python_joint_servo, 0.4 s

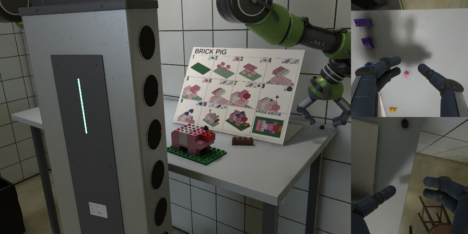R joints 54 1 73 27 -101 29, 328 -451 797, 17 -4 -98, 3 -100 4, 45, tips 0 -32 130, 12 31 130, -12 30 131. L joints -23 -30 105 -41 -80 -79, 257 222 836, 0 0 -100, 37 93 0, 32, tips 0 25 146, 12 -24 147, -12 -24 147. Torso joints 786. Base. Camera -665 -421 1138, 87 39 -31, 40 -92 -6
right.servo_j([0.944, 0.014, 1.267, 0.476, -1.760, 0.510])
right.gripper.move(0.045)
right.move_thumb(0.000, -0.032, 0.130)
right.move_index(0.012, 0.031, 0.130)
right.move_middle(-0.012, 0.030, 0.131)
left.servo_j([-0.405, -0.527, 1.832, -0.715, -1.388, -1.377])
left.gripper.move(0.032)
left.move_thumb(0.000, 0.025, 0.146)
left.move_index(0.012, -0.024, 0.147)
left.move_middle(-0.012, -0.024, 0.147)
torso.move(0.786)
base.move(0.000, 0.000, 0.000)

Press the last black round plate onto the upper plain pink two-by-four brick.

right.servo_j([0.883, 0.056, 1.148, 0.826, -1.359, 1.044])
right.move_thumb(0.000, -0.031, 0.129)
